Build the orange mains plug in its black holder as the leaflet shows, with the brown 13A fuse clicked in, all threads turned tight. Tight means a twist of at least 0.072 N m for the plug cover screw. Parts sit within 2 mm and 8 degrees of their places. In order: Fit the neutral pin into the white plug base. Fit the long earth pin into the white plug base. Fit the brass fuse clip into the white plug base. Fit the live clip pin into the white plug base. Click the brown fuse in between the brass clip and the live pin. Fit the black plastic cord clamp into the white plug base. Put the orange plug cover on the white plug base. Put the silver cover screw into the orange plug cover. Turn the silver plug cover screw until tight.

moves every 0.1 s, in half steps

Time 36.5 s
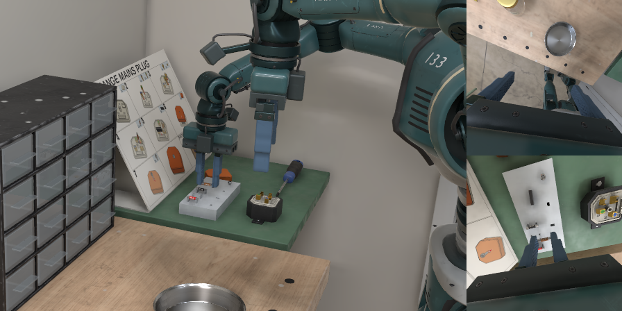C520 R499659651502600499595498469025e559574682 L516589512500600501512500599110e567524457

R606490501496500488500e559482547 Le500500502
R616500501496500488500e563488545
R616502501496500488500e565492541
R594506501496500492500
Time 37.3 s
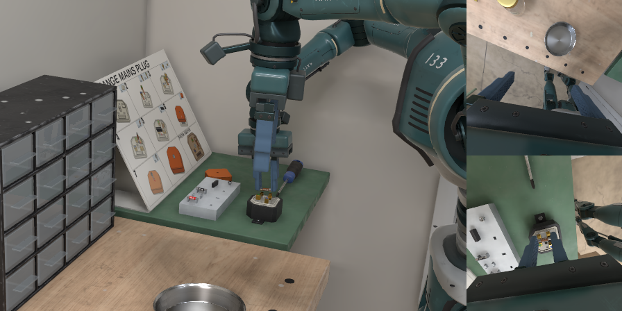C520 R529660652511599496594488469025e578572694 L516589512500600501512500599110e567525457

hold
hold
R498504502
R498510502500498500500
R500510502
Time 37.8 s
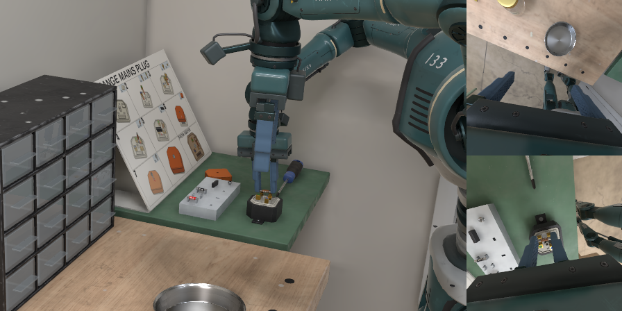C520 R529662652511599496595488470025e577572694 L517589512500600501512500599110e567525457

R500506500
R502502500
R504502500500500502500
R502504500502500508500
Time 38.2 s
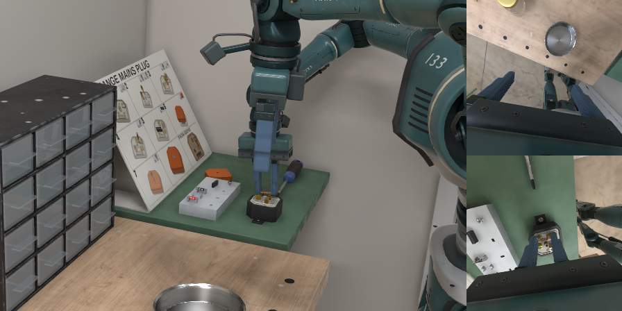C520 R529662652510599497595489470025e578573694 L516589512500600501512500599110e567525457

R500506500506500516500
R498506500506500516500
R498504498504500512500
hold
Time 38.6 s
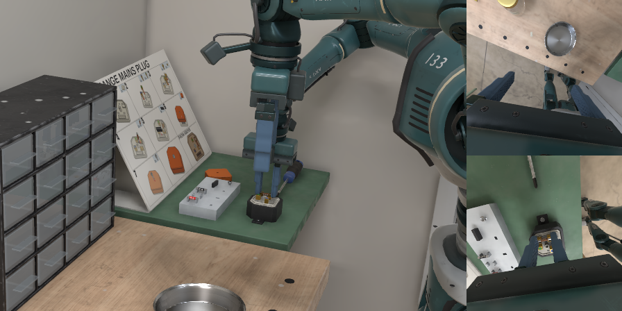C520 R529663652500600500595500470025e580573695 L517589512500600501512500599110e567525457

hold
hold
R500502500500500500490
hold
hold
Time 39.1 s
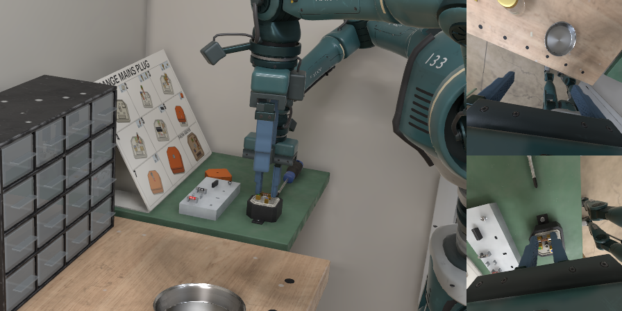C520 R529663652500600500595500470024e580573695 L517589512500600501512500599110e567525457

hold
R500506500
R500512502
R500518502
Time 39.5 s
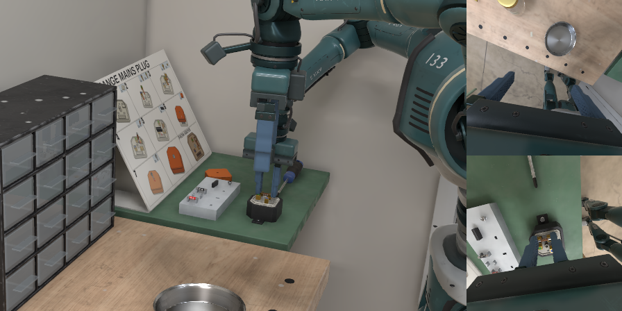C520 R529663652500600500595500470024e580573695 L517589512499600501512500599110e567525457

R500520502
hold
hold
R500512502500500500500
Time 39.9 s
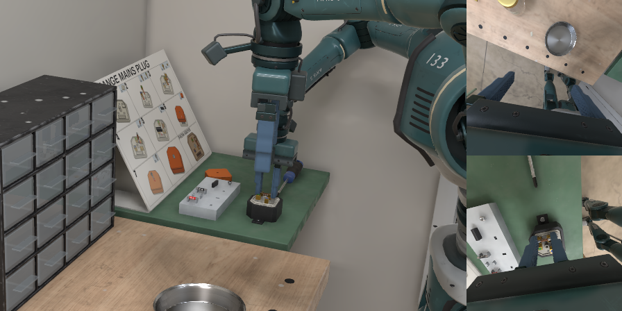C520 R529664652500600500595500470024e580573695 L517589512499600501512499599110e567525457

R500502502
R500498502500500500508
R500494502
hold
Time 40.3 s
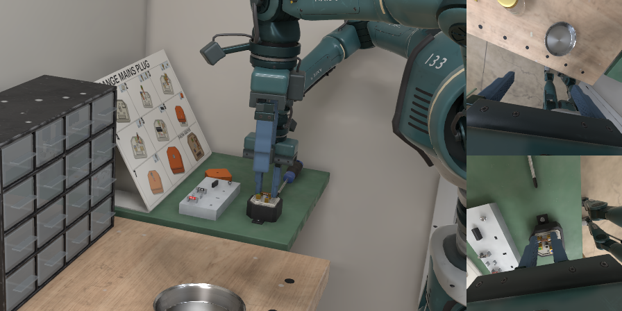C520 R529663652500600500595500470025e581573696 L516589512500600501512500599110e567525457

R498496500
hold
hold
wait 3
R500502500
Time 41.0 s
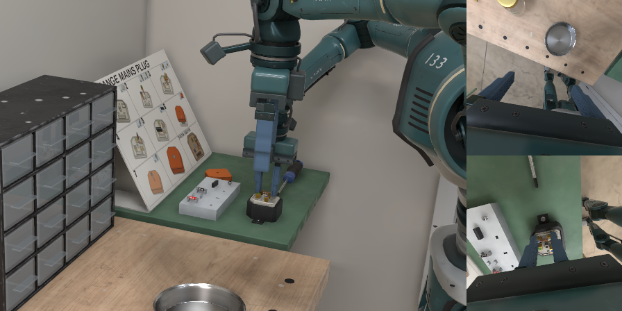C520 R529663652500600500595500470025e581573696 L517589512500600500512500599110e567525457

R500504500500500500510
R500504500500500500506
hold
R500494500
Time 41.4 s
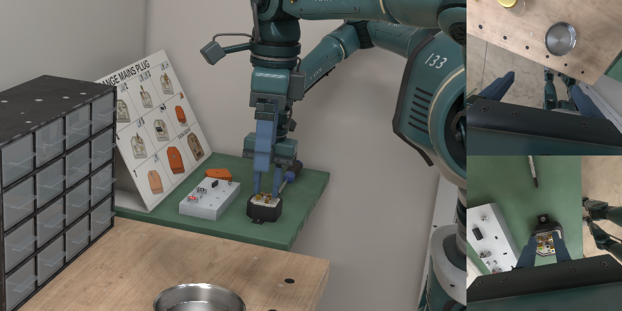C520 R529663652500600500595500470031e581573696 L516589512500600500512500599110e567525457

R498484502500496500500
R482478512500478500500
R464478524500454500503
R450486531500430500500e482490492
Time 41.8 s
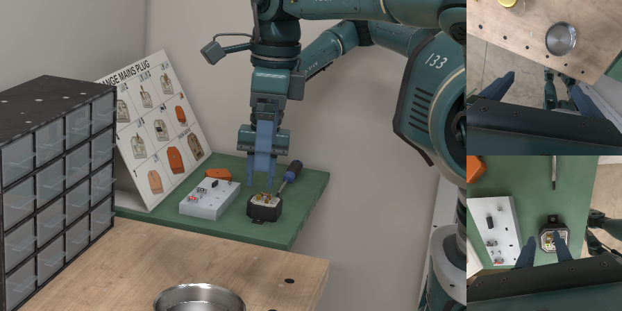C520 R524659655499600500600501494034e581572696 L517589512500600500512500599110e567525457

R446496533500414500500e470490486
R448502533502408498500
R448504531502404500500
R448504531500404500500
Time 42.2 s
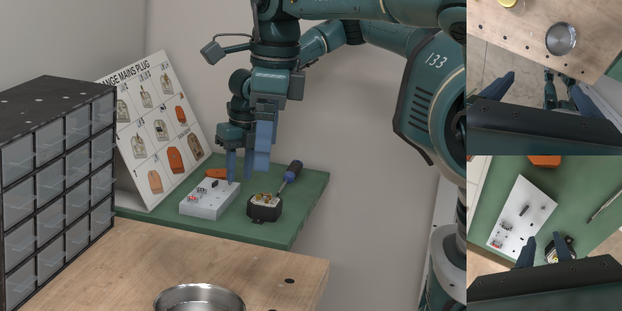C520 R512659662500600500581500558034e574571693 L517589512500600500512500599110e567524457

R448506533500408500500
R450510531500424500500
R458516527500448500500
R474512516500474500500
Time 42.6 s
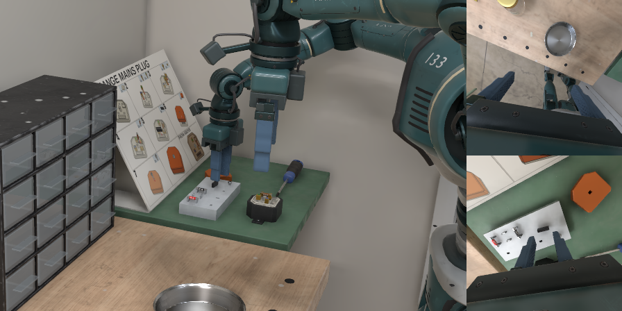C520 R502662668500600499545501590034e568574689 L516589512500600500512500599110e567524457

R492508506502490500500
R500504500
hold
R500500500
hold
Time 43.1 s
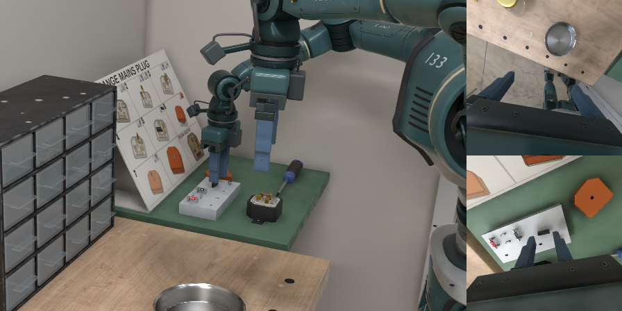C520 R502662669500600500543500590034e567574688 L516589512500600501512500599110e567524457

hold
hold
R498510502
R496520502500502500500
R498520502
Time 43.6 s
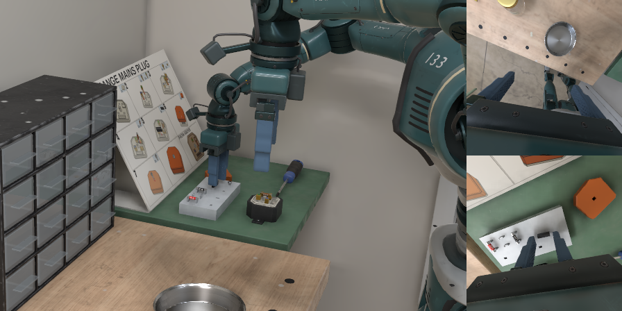C520 R502665669500600500543500590034e567575688 L517589512500600500512500599110e567524457

R500512502
R500504500
hold
R500500500500500500485
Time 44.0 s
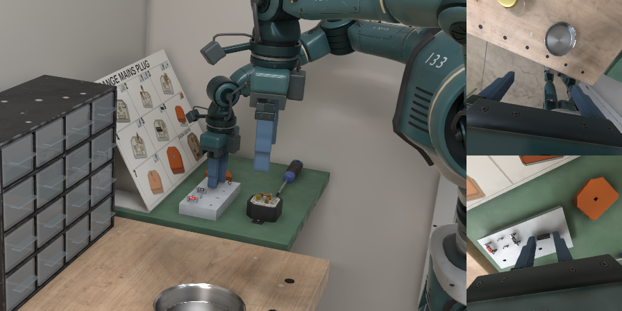C520 R502666669500600500543500590034e566576688 L517589512500600501512500599110e567524457

hold
hold
hold
hold
R500492500500500500495
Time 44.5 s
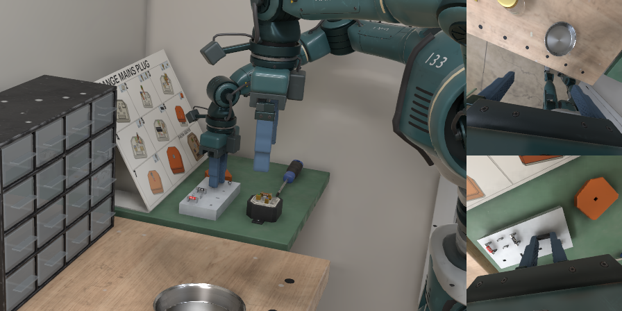C520 R502666669500600500543500590023e566576688 L517589512500600501512500599110e567524457

R502482498
R514468490500498500500
R528460480500496500500e524472516 Le500500500
R550470463500494500500
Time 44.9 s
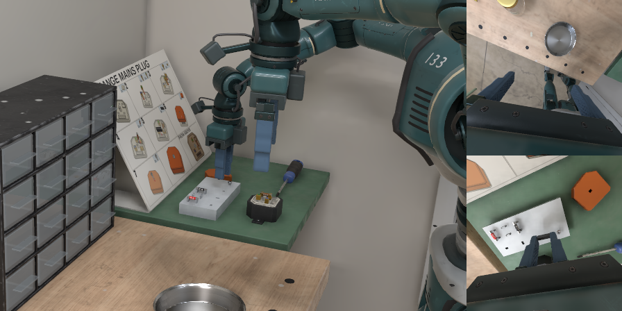C520 R506659666500600500542500591023e569572690 L516589512500600501512500599110e567524457

R571488449500492500500
R581498443500488500500
R581500443498488500500
R579502443498490500500
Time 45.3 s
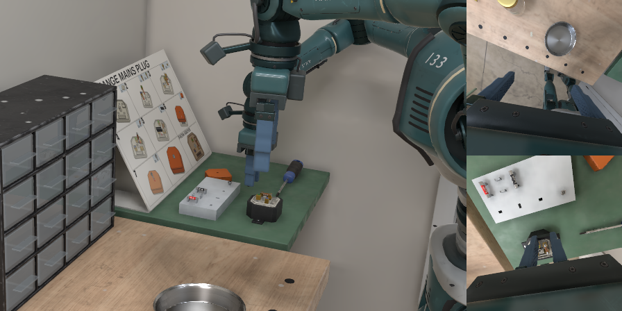C520 R523658654499600500534500594023e578571694 L517589512500600501512500599110e567524457

R575504447500490498500
R557512459e508502504
R534518474e498498500
R516516486498498500500
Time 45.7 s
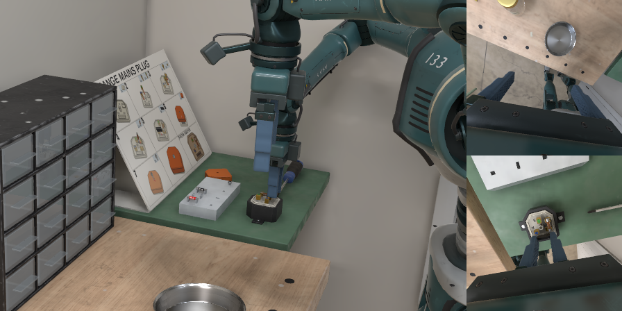C520 R534661646500600500531500595023e580571695 L516589512500600501512500599110e567524457

R506510496
hold
hold
hold
R500504500
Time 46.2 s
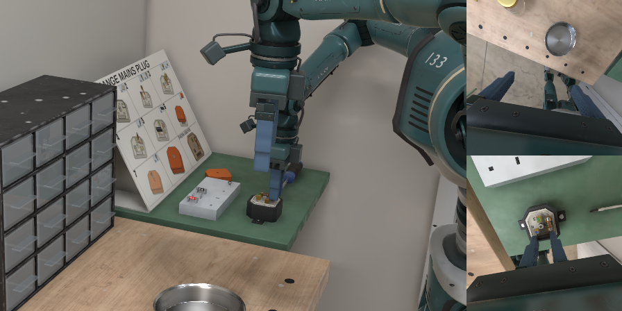C520 R534662646500600500530500595023e580572695 L517589512500600500512500599110e567524457

R500506498
R502508498
R500508500
R500508502
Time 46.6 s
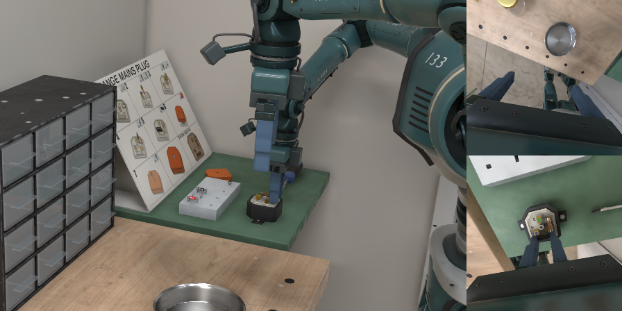C520 R534663646500600500530500595023e580572695 L517589512500600501512500599110e567524457

R500506500
hold
hold
R500504500500500500510
R500504500500500500507
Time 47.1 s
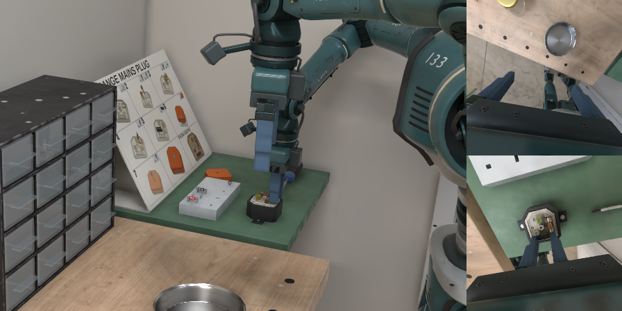C520 R534664646500600500530500595027e579572695 L517589512500600501512500599110e567524457

hold
hold
R500498500
R500490500
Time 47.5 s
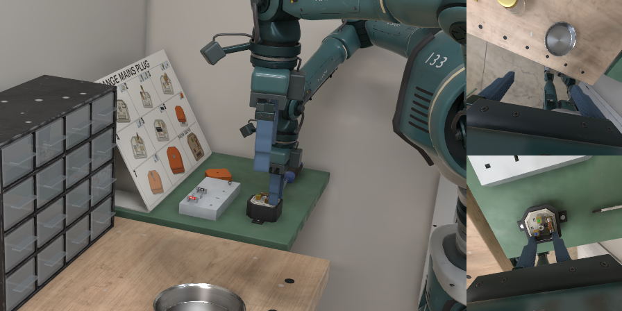C520 R534664646500600500530500595030e579573695 L517589512500600501512500599110e567524457

R498480504500502500500
R490476518500506500500
R480476534500512500540
R465484556500524500540
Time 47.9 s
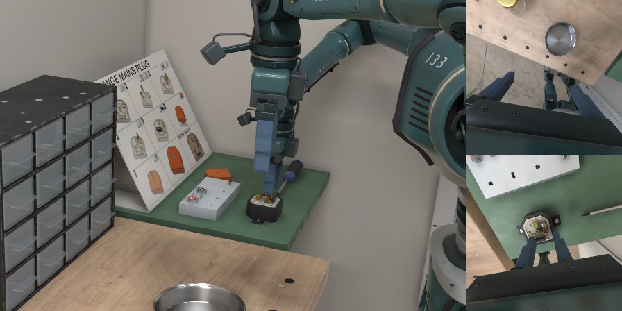C520 R531659651500600500537500593038e582571696 L517589512500600501512500599110e567524457

R453494573500536500540
R449502581500546500537
R449504585500552500500
R449502585500554500500
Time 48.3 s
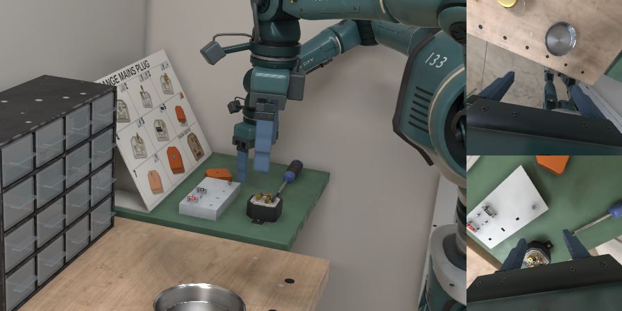C520 R520659669500600500566500575074e583572697 L517589512500600501512500599110e567524457

R447502583500554500500
R447502583500554500500e474500488
R449502581500552500500
R449506581500546500500
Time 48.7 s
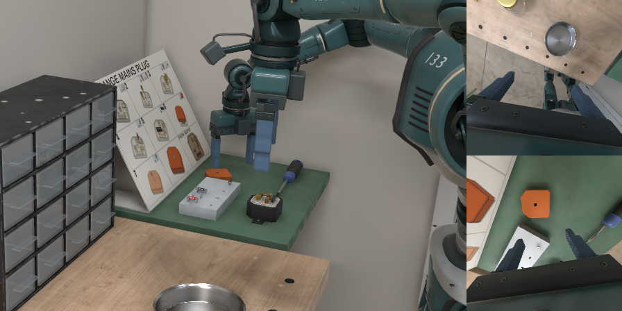C520 R509659686500600499590500543079e578572695 L517589512500600501512500599110e567524457

R455514573500538500500
R465522556502526502500
R480528532502516502500
R492524514
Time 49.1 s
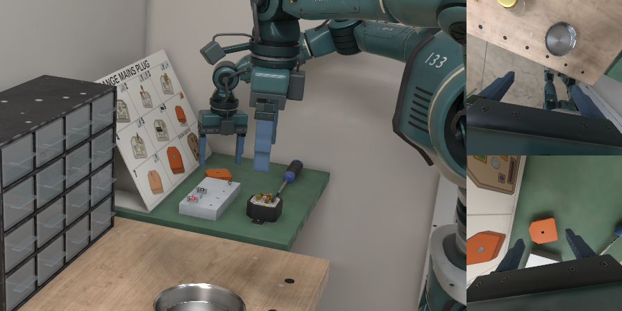C520 R502664697500600500596500527079e571576691 L516589512500600501512500599110e567524457

R498512504
R500504500
hold
hold
hold
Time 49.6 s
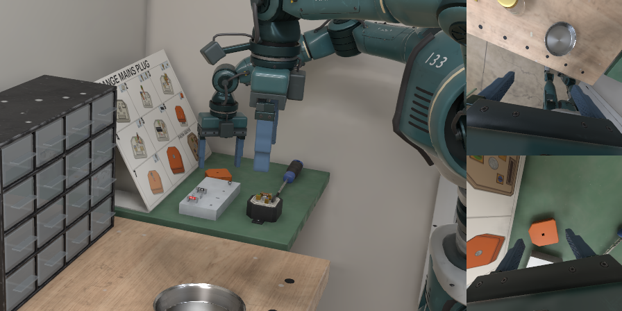C520 R502665697499600500596501527079e571577690 L517589512500600501512500599110e567524457

R498522500
R498542500
R498538500
R498518500
